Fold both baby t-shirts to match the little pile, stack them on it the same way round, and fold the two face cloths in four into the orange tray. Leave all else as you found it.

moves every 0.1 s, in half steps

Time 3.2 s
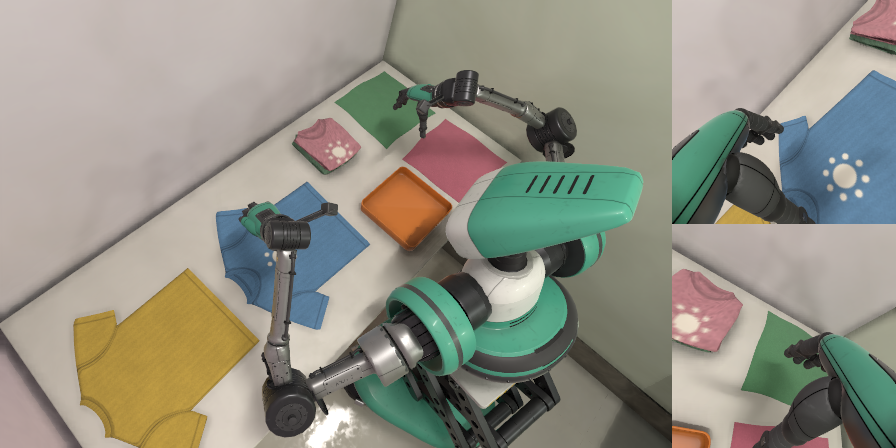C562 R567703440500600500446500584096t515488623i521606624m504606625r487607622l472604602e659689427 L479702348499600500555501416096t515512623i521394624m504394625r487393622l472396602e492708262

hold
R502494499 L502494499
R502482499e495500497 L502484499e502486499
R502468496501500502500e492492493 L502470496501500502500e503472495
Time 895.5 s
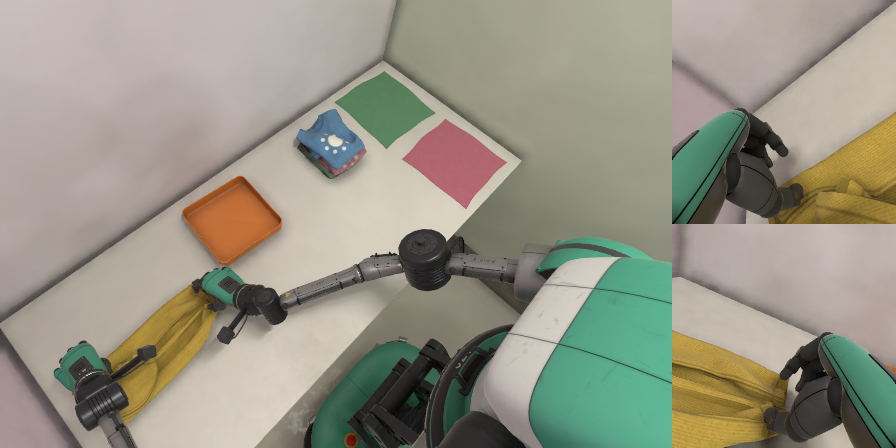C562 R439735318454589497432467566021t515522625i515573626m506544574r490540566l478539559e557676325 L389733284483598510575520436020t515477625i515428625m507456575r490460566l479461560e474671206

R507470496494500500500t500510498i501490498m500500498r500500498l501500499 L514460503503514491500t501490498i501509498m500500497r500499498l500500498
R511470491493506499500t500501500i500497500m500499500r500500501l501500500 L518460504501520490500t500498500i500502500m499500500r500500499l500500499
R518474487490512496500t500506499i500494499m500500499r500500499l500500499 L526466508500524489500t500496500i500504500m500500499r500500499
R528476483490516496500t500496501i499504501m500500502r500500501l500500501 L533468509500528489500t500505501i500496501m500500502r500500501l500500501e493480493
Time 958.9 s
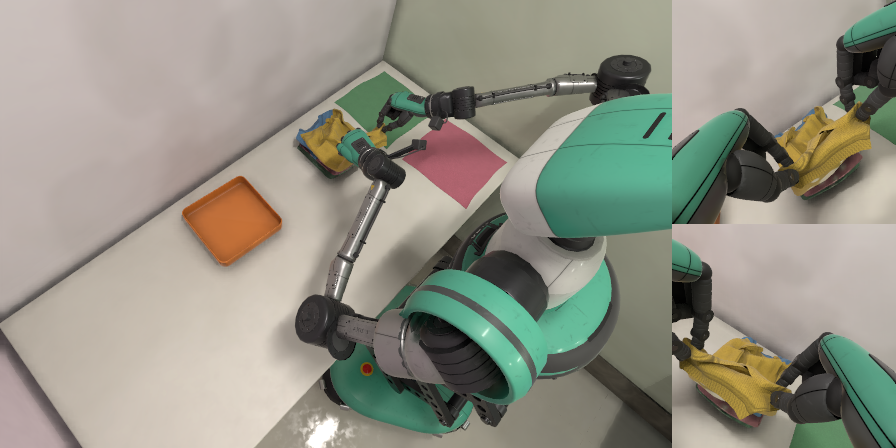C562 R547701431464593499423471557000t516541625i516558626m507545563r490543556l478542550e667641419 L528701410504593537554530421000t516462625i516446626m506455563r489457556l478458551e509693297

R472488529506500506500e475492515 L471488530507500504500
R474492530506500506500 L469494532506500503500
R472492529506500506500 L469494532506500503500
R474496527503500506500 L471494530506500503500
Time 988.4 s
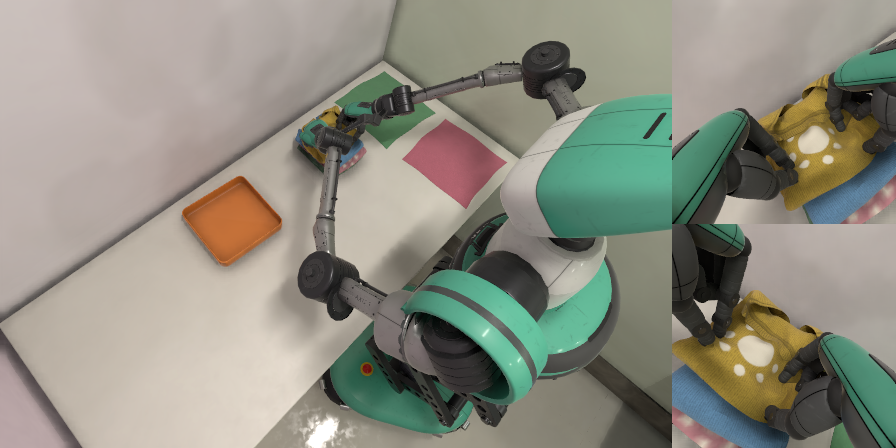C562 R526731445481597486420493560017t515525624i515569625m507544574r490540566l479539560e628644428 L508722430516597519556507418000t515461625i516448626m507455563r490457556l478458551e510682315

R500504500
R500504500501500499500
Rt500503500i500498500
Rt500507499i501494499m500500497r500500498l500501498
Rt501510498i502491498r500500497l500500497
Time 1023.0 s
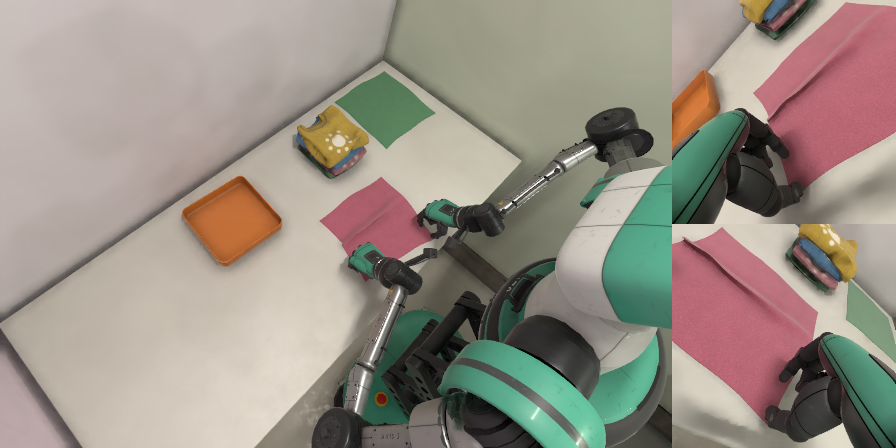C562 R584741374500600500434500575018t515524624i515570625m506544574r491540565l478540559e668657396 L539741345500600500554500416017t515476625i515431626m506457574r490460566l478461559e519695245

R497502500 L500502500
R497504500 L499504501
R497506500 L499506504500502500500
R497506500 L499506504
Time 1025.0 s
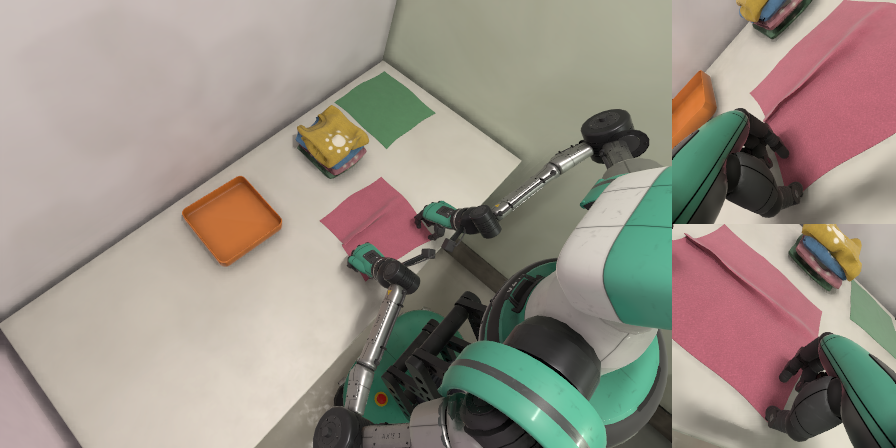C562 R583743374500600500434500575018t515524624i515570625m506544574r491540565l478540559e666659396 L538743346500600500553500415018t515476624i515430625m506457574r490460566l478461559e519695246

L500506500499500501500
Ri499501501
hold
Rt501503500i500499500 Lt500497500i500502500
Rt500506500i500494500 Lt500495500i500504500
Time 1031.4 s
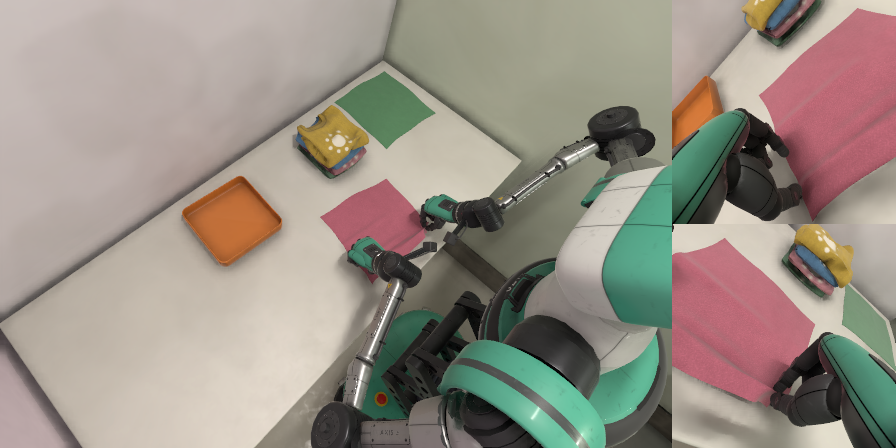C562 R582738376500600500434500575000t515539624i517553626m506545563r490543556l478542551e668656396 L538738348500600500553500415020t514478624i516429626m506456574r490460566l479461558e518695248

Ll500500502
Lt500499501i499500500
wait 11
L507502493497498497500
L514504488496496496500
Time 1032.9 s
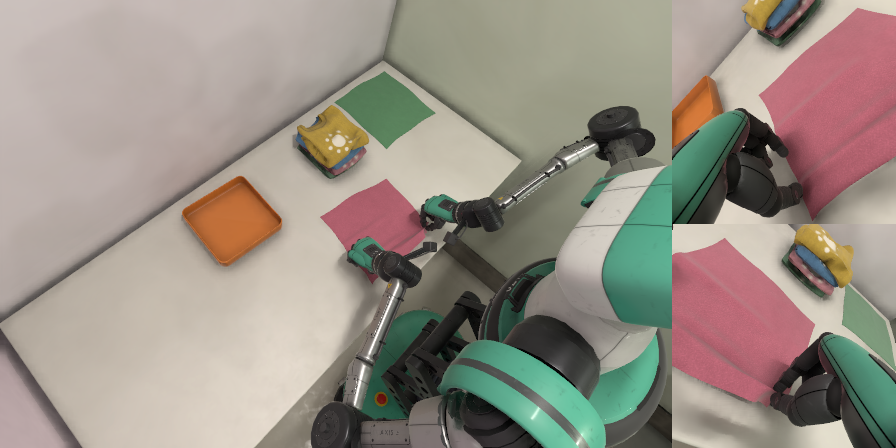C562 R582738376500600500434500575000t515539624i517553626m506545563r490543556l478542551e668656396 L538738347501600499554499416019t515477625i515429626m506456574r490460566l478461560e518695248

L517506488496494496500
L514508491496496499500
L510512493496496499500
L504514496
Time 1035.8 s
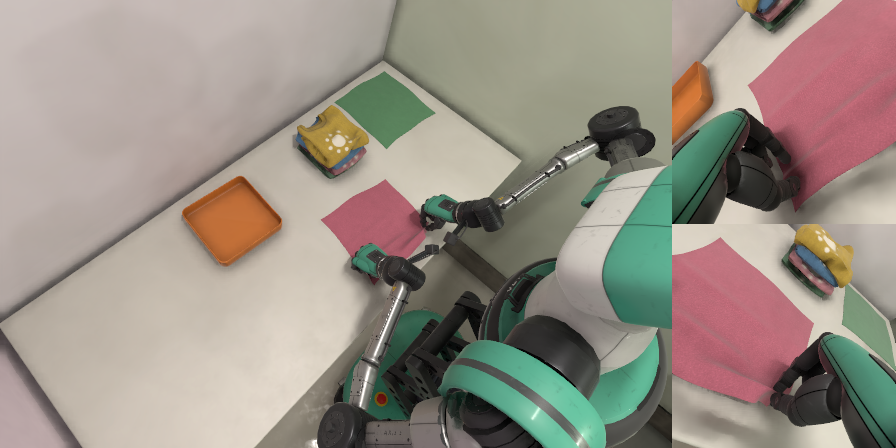C562 R582738376500600500434500575000t515539624i517553626m506545563r490543556l478542551e668656396 L541743345503600496557495418005t515468625i515439625m506456574r490460566l478461560e521697247

Lt500495500i500505500
Lt500495500i500505500
Lt500495500i500505500
Lt500495500i500505500
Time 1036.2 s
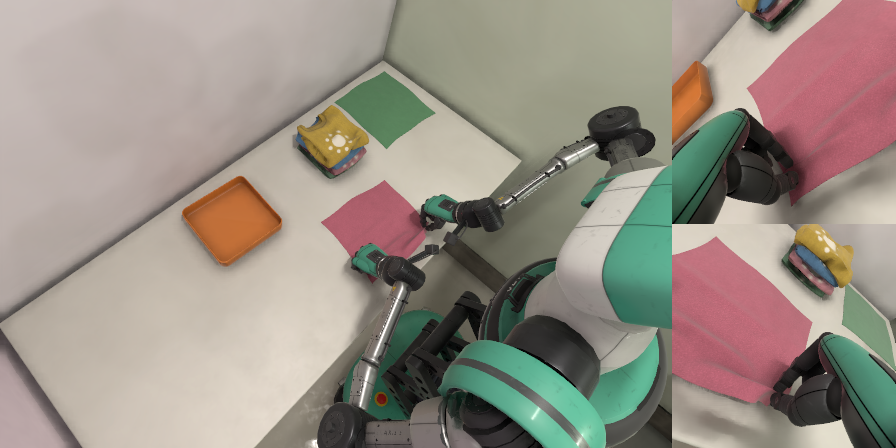C562 R582738376500600500434500575000t515539624i517553626m506545563r490543556l478542551e668656396 L541743345503600496557495418000t515463625i516445625m506456574r490460566l478461560e521697247

Lt500495500i500504500
Lt500493499i501505499
Lt500492499i501506498
Lt501490497i502509497
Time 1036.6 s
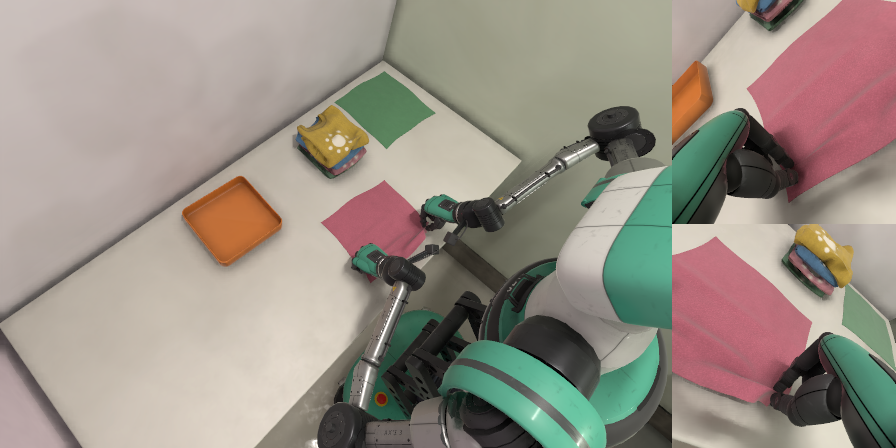C562 R582738376500600500434500575000t515539624i517553626m506545563r490543556l478542551e668656396 L541743345503600496557495418000t515461626i516446626m506456574r490460566l478461560e521697248

Lt502479492i503521492m500500497r500500497l501500498
Lt504468485i506531485
L500504500t504466483i505533482m500500497r500500497l501500497
Lt504465483i504533482m500500497r500500497l501500497
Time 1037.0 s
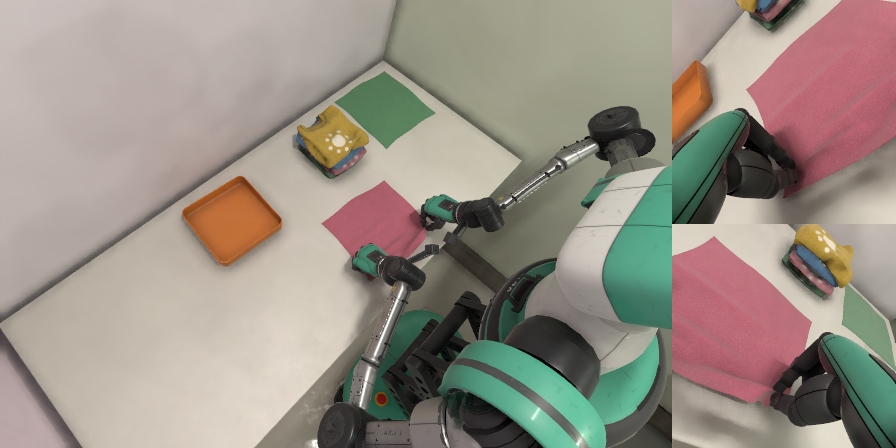C562 R582738376500600500434500575000t515539624i517553626m506545563r490543556l478542551e668656396 L542743345503600496557495418000t514461625i517447626m506456571r490460563l479461557e521697248

Lm500500497r500500497
L499506499t505466483m500500497r500500497l500500498
Lm500500497r500500497l500500498
L499504499m500500497l500500498
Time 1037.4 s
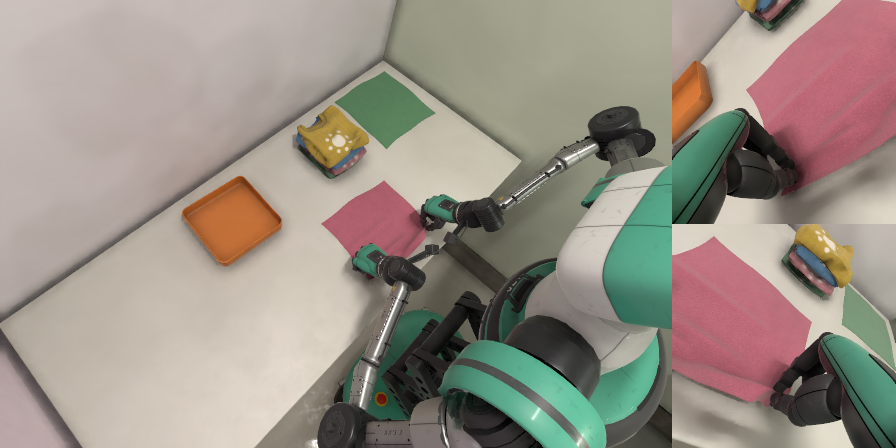C562 R582738376500600500434500575000t515539624i517553626m506545563r490543556l478542551e668656396 L542743345503600496557495418000t514460625i517447626m506456567r490460560l479461554e521697248

Lm500500497r500499497l500499498
Lm500500497l500499498
L500506500
Lm500499498r500499499l500499499
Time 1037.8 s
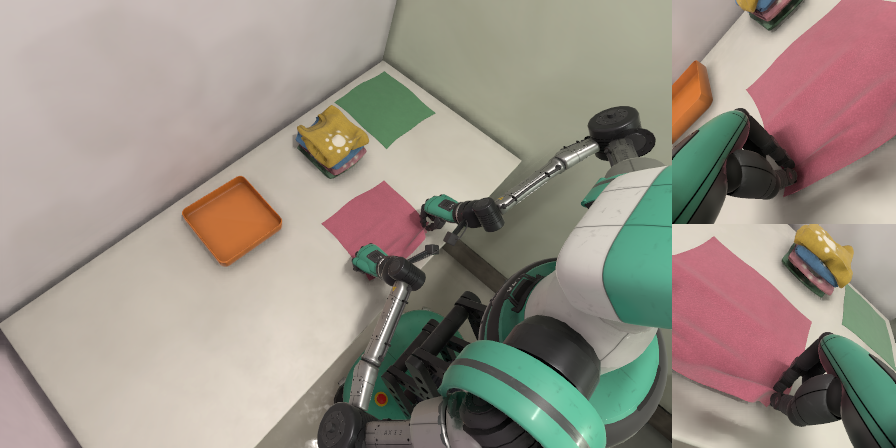C562 R582738376500600500434500575000t515539624i517553626m506545563r490543556l478542551e668656396 L542743345503600496557495418000t514460625i517447626m506456564r490459557l478460552e521697248

Ll500499499
hold
L499504499r499499499l500499499
hold
Lr500499499
hold
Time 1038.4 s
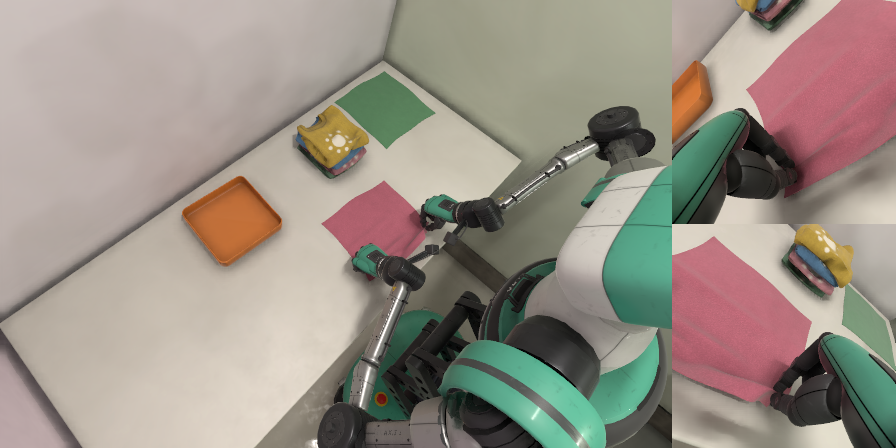C562 R582738376500600500434500575000t515539624i517553626m506545563r490543556l478542551e668656396 L541743345503600496557495418000t514460625i517447626m506455563r490458556l478458551e521697247

L500506500
hold
hold
hold
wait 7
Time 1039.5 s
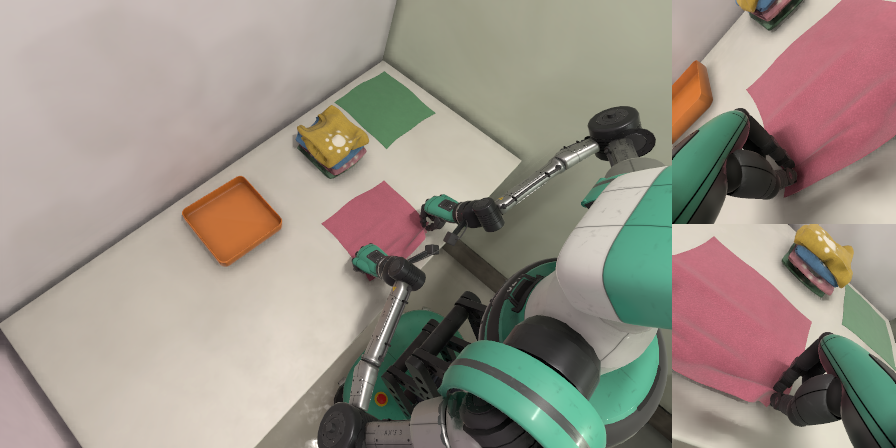C562 R582738376500600500434500575000t515539624i517553626m506545563r490543556l478542551e668656396 L542743345503600496557495418000t514460625i517447626m506455563r490457556l478458551e521697247

hold
hold
hold
hold
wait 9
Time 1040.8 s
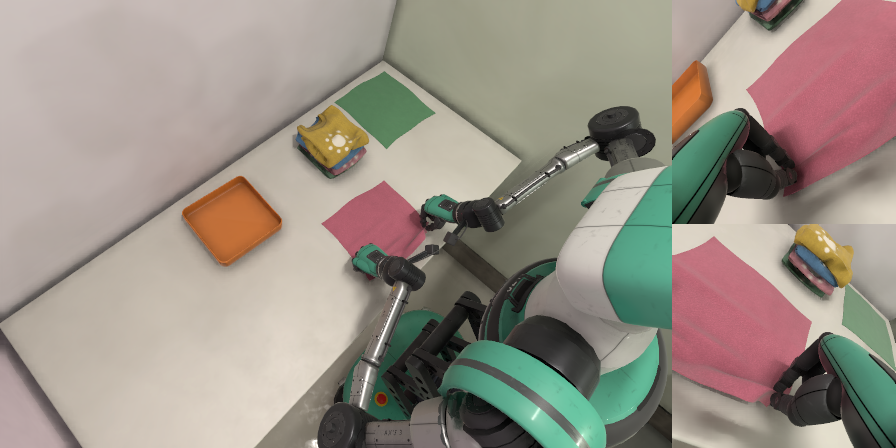C562 R582738376500600500434500575000t515539624i517553626m506545563r490543556l478542551e668656396 L542743345503600496557495418000t514460625i517448626m506455563r490457556l478458551e521697247

hold
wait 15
R500498506 L500498500
R500496508 L500492503500500500500
R500492514 L500482506501500501500
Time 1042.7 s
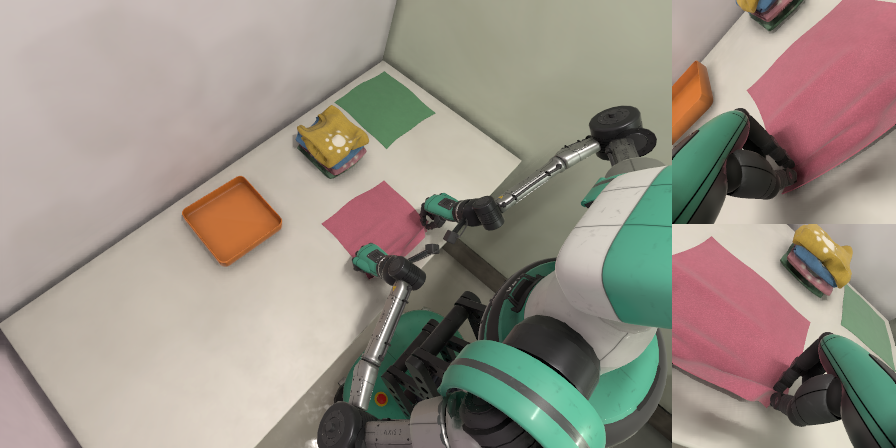C562 R582737377500600500434500575000t515539624i517553626m506545563r490543556l478542551e669656396 L542742345503600496557495418000t514460625i517447626m506455563r490457556l478458551e521697248

R502490516500498500500 L500474508503500503500
R502486518 L499468510503498503500
R499484518500498500500 L497468511503498503500
R495482520 L495468511503498503500
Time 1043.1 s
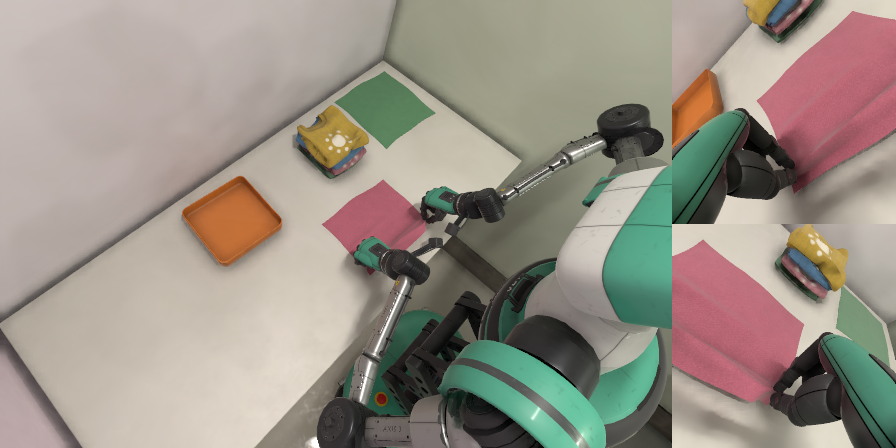C562 R582734380500600500433500574000t515539624i517553626m506545563r490543556l478542551e671653396 L541736347501600498558498419000t513460625i517447626m506455563r490457556l478458551e521697250

R492482520 L495470511504500501500
R490478519 L490470513
R488474519 L488472516
R485472519 L485472519
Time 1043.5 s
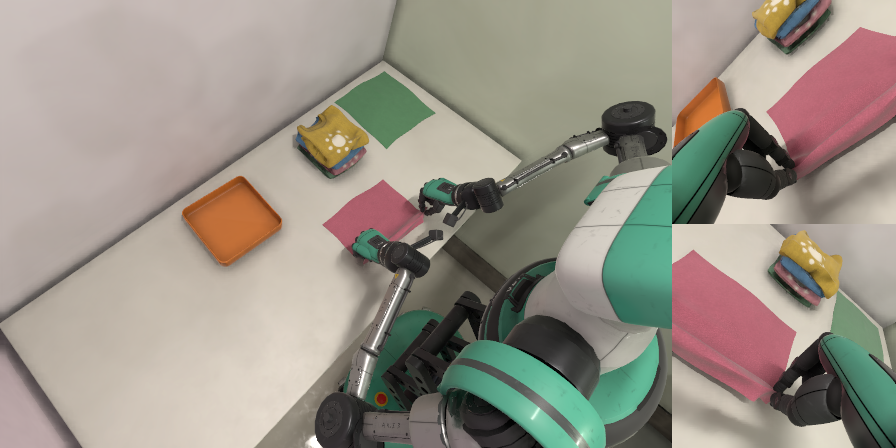C562 R580730384500600500433500574000t515539624i517553626m506545563r490543556l478542551e672651396 L539730350501600500558499419000t513460625i517447626m506455563r490457556l478458551e520696252

R483474520 L483476520
R483480523 L482482522
R483486523 L481488523501500501500
R482490524501500501500 L481492526503500503500
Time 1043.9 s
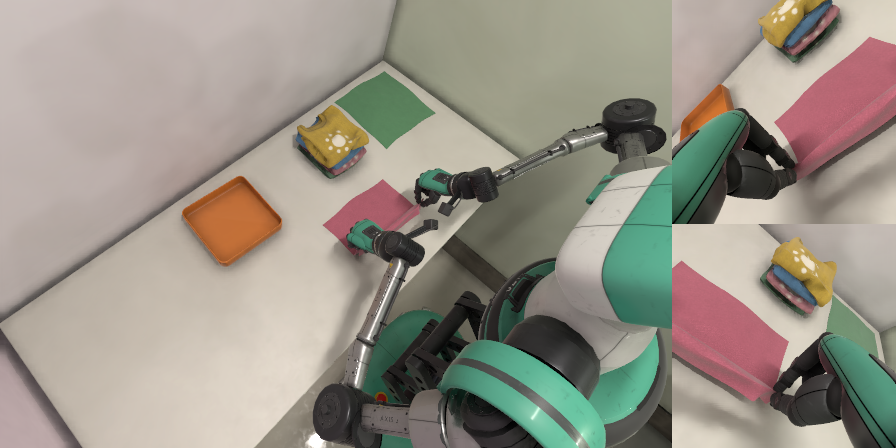C562 R576726389500600500433500574000t515539624i517553626m506545563r490543556l478542551e671650397 L535727355500600500558500419000t513460625i517447626m506455563r490457556l478458551e519695256

R479492524503498503500 L479494527503500503500e492492517
R479496527503500503500 L479494527503500503500
R478496529503500503500 L478496526
R479498527503500503500e485494507 L481500526504500501500
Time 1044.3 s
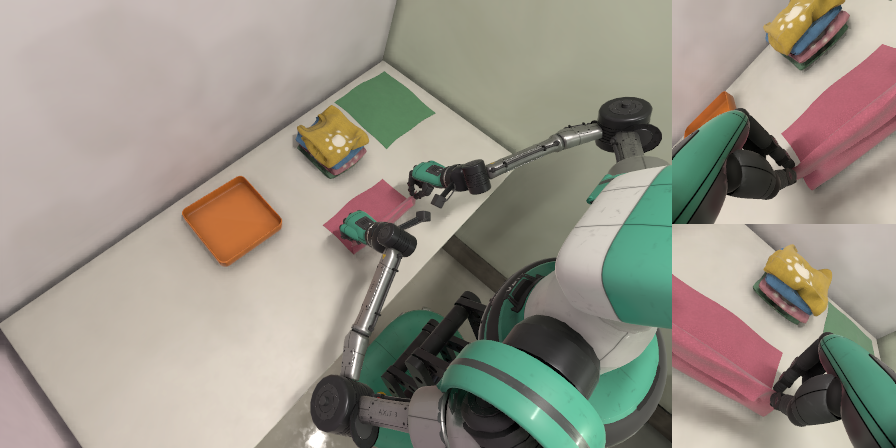C562 R571725394499600502432497574000t515539624i517553626m506545563r490543556l478542551e668650398 L531726360499600501558502419000t513460625i517447626m506455563r490457556l478458551e518694260

R481500526503500503500 L481502526
R482506524503500503500 L479506524503500503500
R482512524 L481512523503500503500
R482518524503500503500 L483518523
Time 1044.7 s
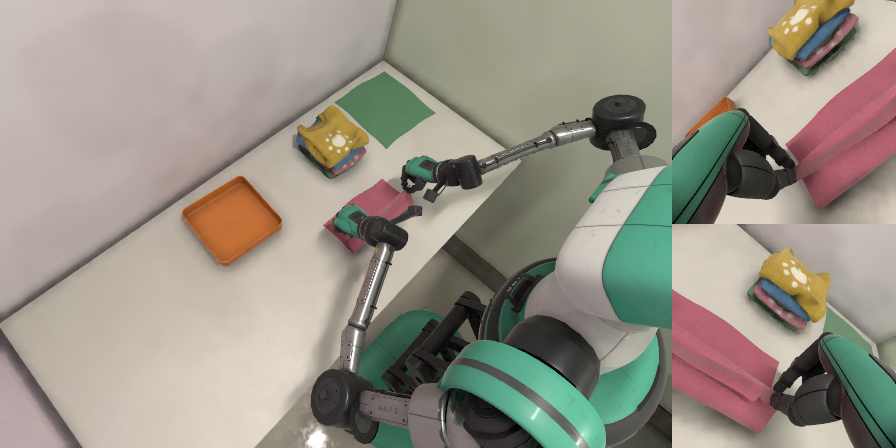C562 R567727399497600503432496574000t515539624i517553626m506545563r490543556l478542551e665650399 L527728366497600503558504419000t513460625i517447626m506455563r490457556l478458551e518693262

R482520524 L482520522504500501500
R485520522503500503500 L482520522
R483520520 L483520520
R486522520 L483522520501500501500
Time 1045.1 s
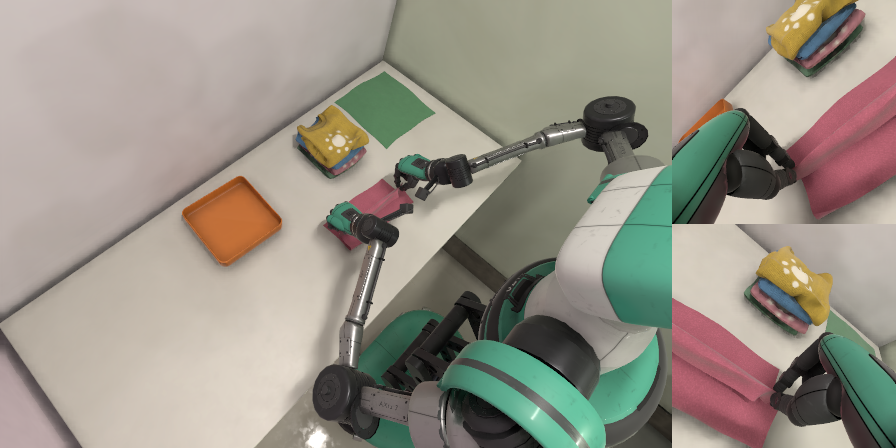C562 R564732404496600505433494574000t515539624i517553626m506545563r490543556l478542551e662652399 L523732370497600505558506419000t513460625i517447626m506455563r490457556l478458551e519694264

R486522520 L485522519
R488522519 L486522517
R489520514 L489520514
R492518511 L492518511
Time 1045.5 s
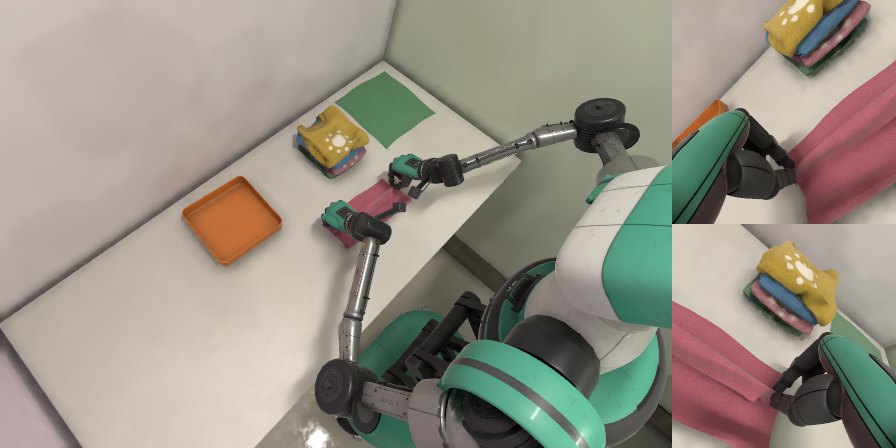C562 R561736407496600505433494574000t515539624i517553626m506545563r490543556l478542551e658654400 L520737373496600505558506419000t513460625i517447626m506455563r490457556l478458551e520694267

R495512509 L493514507
R496506504
hold
hold
hold
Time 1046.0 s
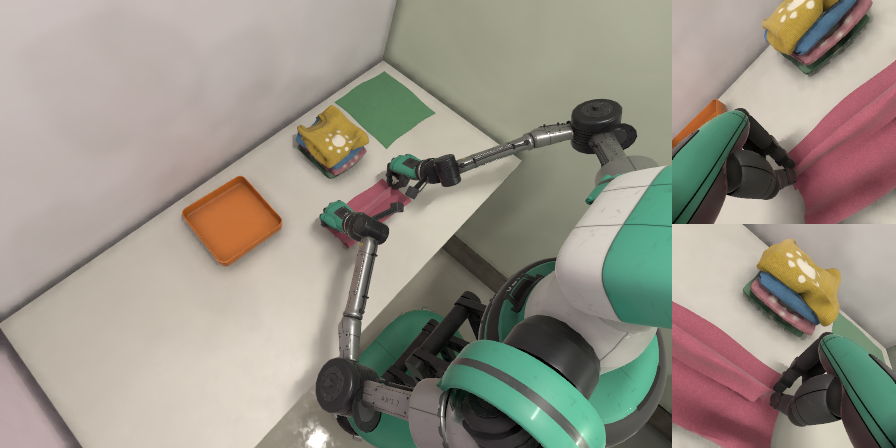C562 R560737408496600505433493574000t515539624i517553626m506545563r490543556l478542551e657655400 L520738374496600505558506419000t513460625i517447626m506455563r490457556l478458551e520694267

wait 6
R500502503 L499500501500498500500
R497504506 L499502501
R494504506 L497504503
R493504507499498499500 L496506504499498499500
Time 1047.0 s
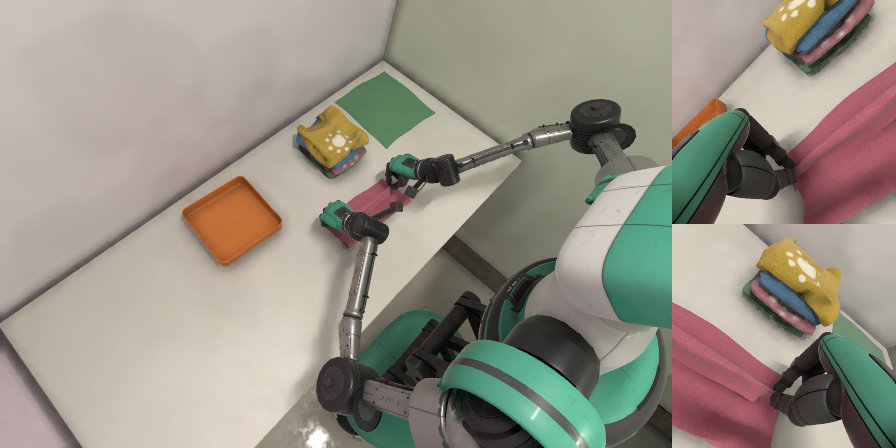C562 R560738409496600505433494574000t515539624i517553626m506545563r490543556l478542551e656656400 L519739374497600505558506419000t513460625i517447626m506455563r490457556l478458551e520694268

R492506511 L496506504
R490508513499498499500 L496506504499496499500
R492508511 L496506504
R493506510499500499500 L496504504499498499500
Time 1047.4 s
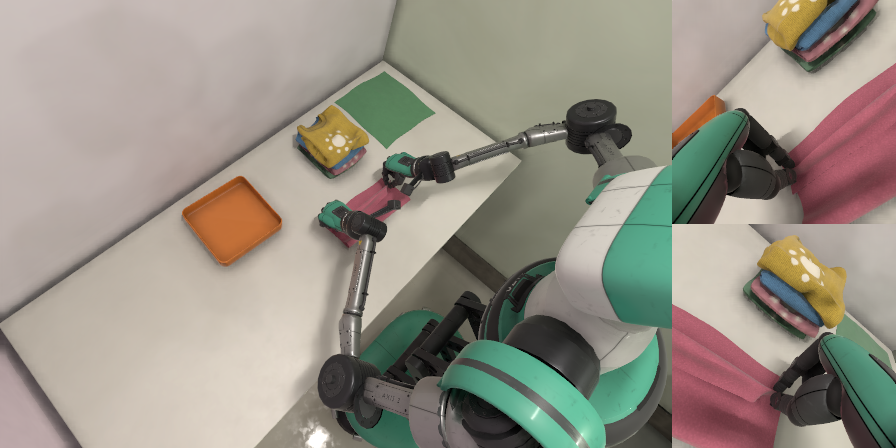C562 R558740411497600503432495573000t515539624i517553626m506545563r490543556l478542551e654656400 L518740375497600504560505420000t513460625i517447626m506455563r490457556l478458551e521694269

R495504509 L496504501497498500500
R494504506499498499500 L496502501
R496502504
hold
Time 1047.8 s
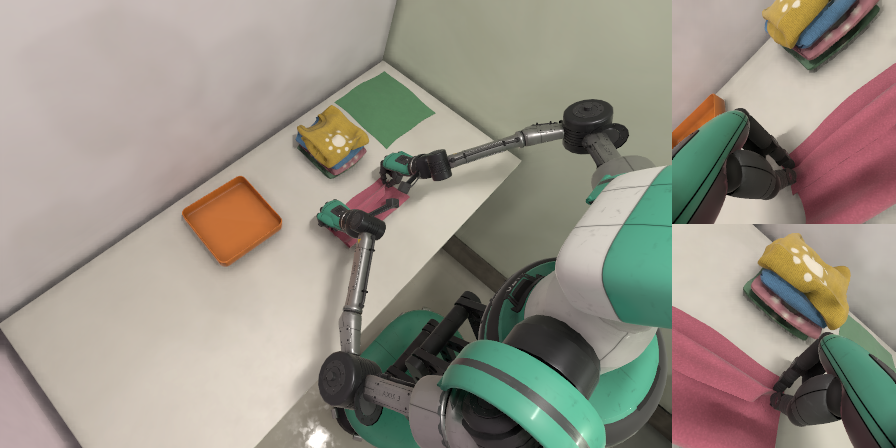C562 R557741412498600502431497572000t515539624i517553626m506545563r490543556l478542551e653656400 L518741376498600503561504421000t513460625i517447626m506455563r490457556l478458551e521694270

hold
hold
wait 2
Rt503528487i505473486r500500501 Lt505470486i505530485m500500501r499500501l500500501
Rt502513494i502487494m500499504r500498503l500500502 Lt503486494i502513494m500501505r499500503l501502502
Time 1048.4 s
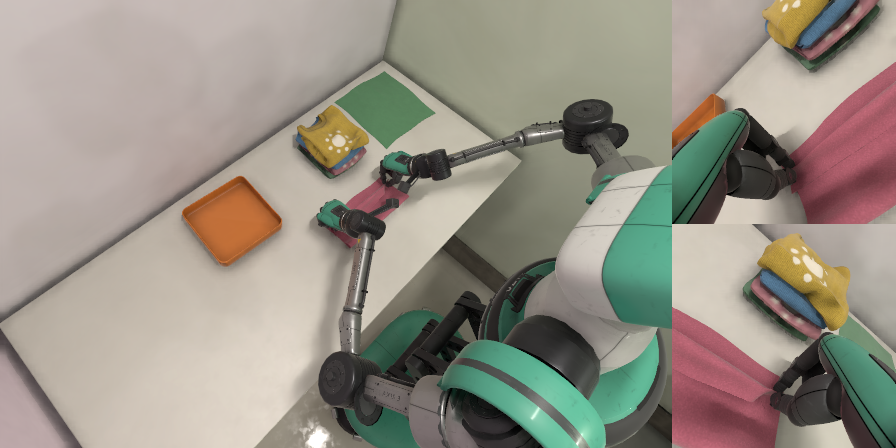C562 R557741412498600503431496572000t515539624i517553626m506545563r490543556l478542551e653656400 L518741376498600503561504421000t513460625i517447626m506455563r490458556l478458551e521694270

Rt500496499i499506499m500497507r500499505l501497505 Lt502504499i499493500m500501509r500502508l501503505
Rt500490500i498512500m500499506r500498505l501497507 Lt502511499i498488499m500499508r500501506l501502508
Rt500488500i498513500r500499504 Lt502513500i498487499m500500506
Rt500491501m500500502r500500502l500500504 Lt500510500i498491499m500500502r500500502
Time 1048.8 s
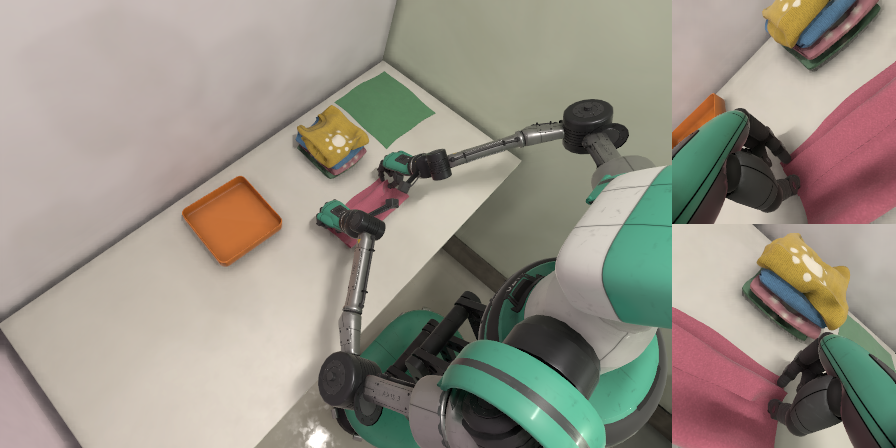C562 R557741412498600503431497572009t515530624i515564625m507543570r490541562l479539558e653656400 L518741376497600503561504421009t515470624i515436625m506456573r490459563l479461559e521694270

Rt500497500i500503500m500500502r500500502l500500502 Lt500503500i500497500m500501501r500500502l500500501
Rm500500502r500500502 Lm500501501
Ri500499500m500500502r500500502 Li500501501r500500502
Rm500500502r500500502 Lm500500501r500501501
Rm500500502 Lr500501501
Ri500499500r500499501
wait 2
R500496500 L500498500
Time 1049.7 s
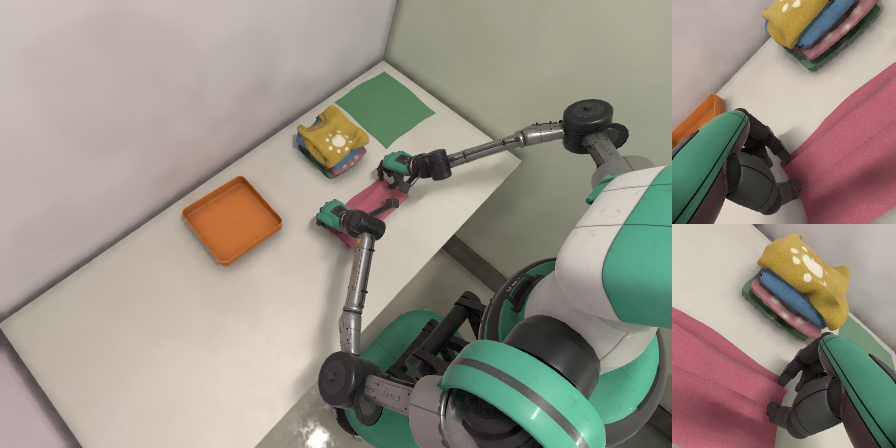C562 R557741412498600503431496572011t515528624i515565625m507543574r490540566l479539559e653656400 L518741376497600503561504421010t515471624i515435626m506456574r490460566l478461559e521694270

R501492501 L499494499
R501486504 L497486500e490492502
R500482506e500488503 L494482500
R500478506500502500500e501484504 L493478499
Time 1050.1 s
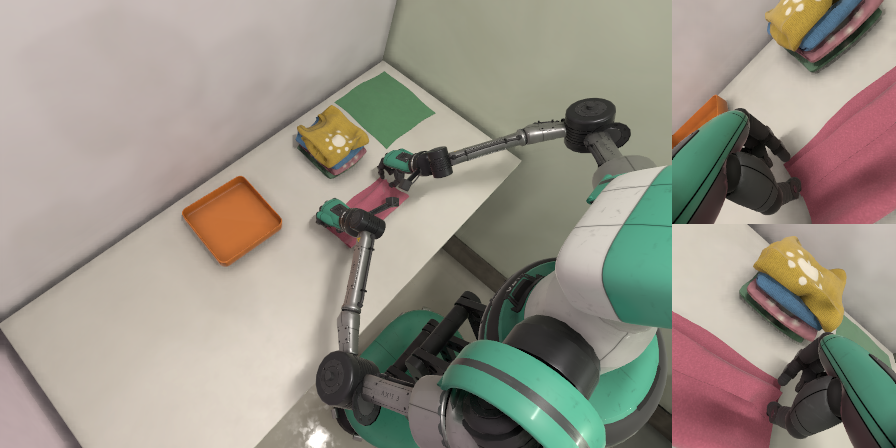C562 R557738413498600503431496572011t515528624i515565625m507543574r490540566l479539559e653655401 L517739376497600503561504421010t515471624i515435626m506456574r490460566l478461559e520693270

R502476507 L491476497
R503474508 L490474496
R504472510 L490474496
R506474508 L491476495
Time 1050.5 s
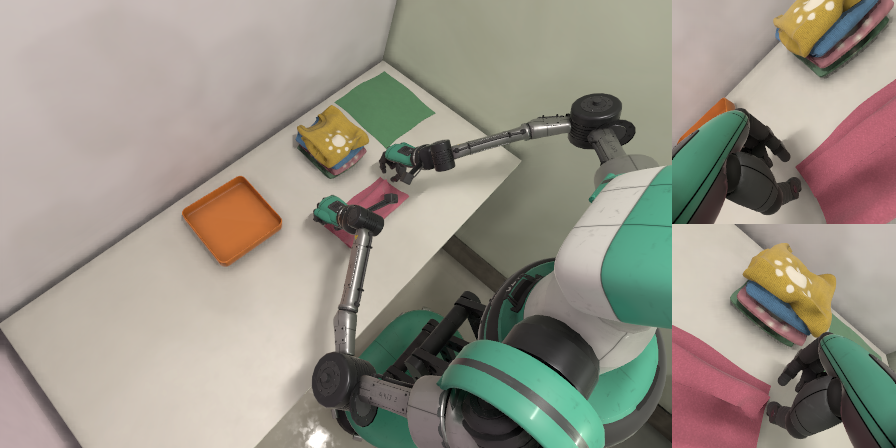C562 R557733415498600503432496573011t515528624i515565625m507543574r490540566l479539559e655652401 L515734375497600503561504421010t515471624i515435626m506456574r490460566l478461559e518692270

R507476510 L490476493
R506476511 L489476492
R507478510 L489478492
R506482508 L491482495
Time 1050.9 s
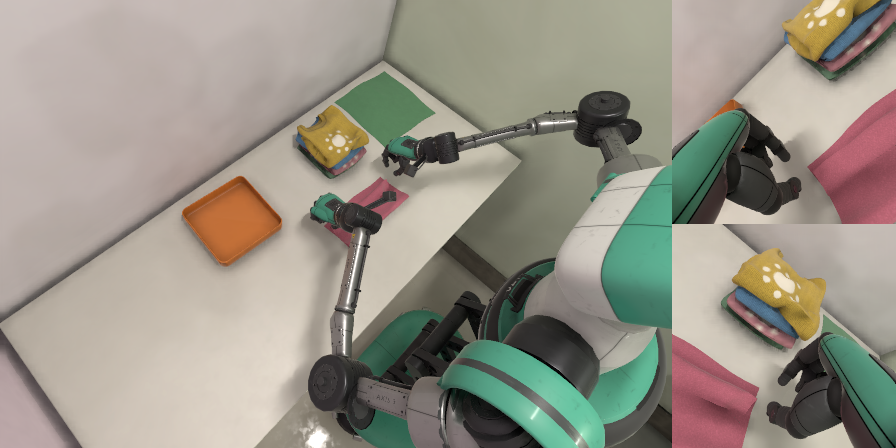C562 R558729417498600503431496573011t515528624i515565625m507543574r490540566l479539559e657650401 L513729374497600503561504421010t515471624i515435626m506456574r490460566l478461559e516691268

R507486507 L494486494
R506490506 L496490496
hold
hold
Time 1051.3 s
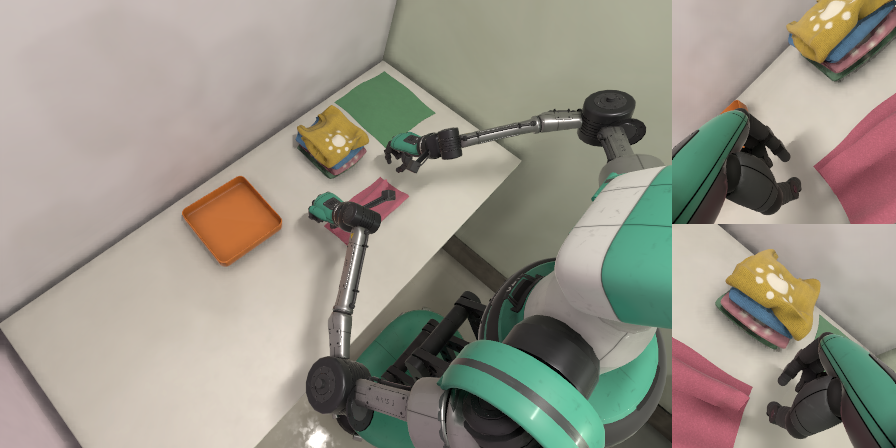C562 R560727418498600503432496573011t515528624i515565625m507543574r490540566l479539559e659649401 L512727373497600503561504421010t515471624i515435626m506456574r490460566l478461559e515690268

hold
R499500496t500504500i500496500 L504500499t500496501i501506500
R500500492 L511500497499498499500
R503502486500498500500t500504500i501495500 L518502495t500496500i501507499
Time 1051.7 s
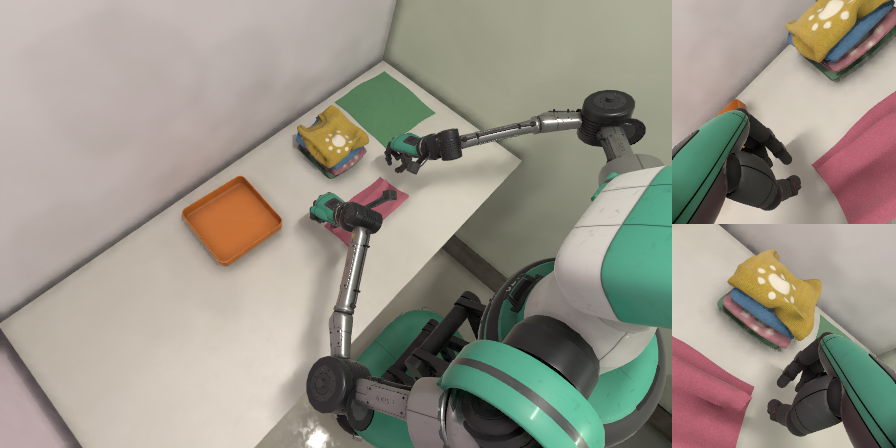C562 R559727417498600503431497573006t515532624i515562625m507543574r490540566l479539559e659650401 L514727372498600502562503421005t515468625i516440626m506456574r490460566l478461559e516690268

R504502484t500504500i501495500 L521502495t499494500i500504500
R502504483499498499500i501495500 L523504494499498499500t500496499i500504499
R501506482t500503500i500497500 L524506495497498497500t500490497i501510497m500500498r500500498l501500498
R501510479497498500500t500501500 L524508495t500499499i500502499m499500500r500500501l501500500
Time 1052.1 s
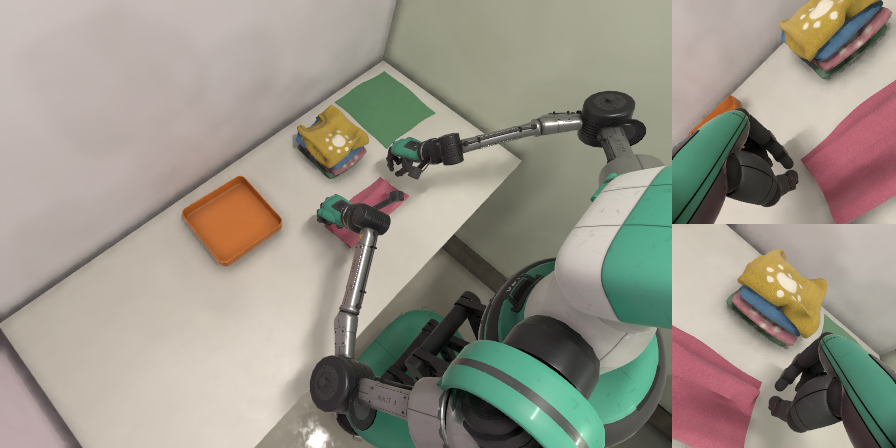C562 R560728413498600502431497572000t515535624i516557625m507543574r490540566l479539559e659650401 L518728372499600501562501422000t515461623i517448624m506456573r490460565l479461558e517692268

R502510480497498500500t500507498i501493498m500501499r500500499l500500499 L523508497497498497500t501494498i501505498m500500499r500500499l500500499
R502510483499498499500t499500500i500499500m500501501r500501500l501500500 L521510498t500503501i499496501m500500501r500500501l500500501
R501510484499498499500t500505498i501495498m500500499r500500499l500500499 L521510498497498497500t500501500i500499500
R498512484499496499500t500498501i499503501m500500501r500500501l500500501 L518512498t500496499i500504499m500500498r500500498l500500499
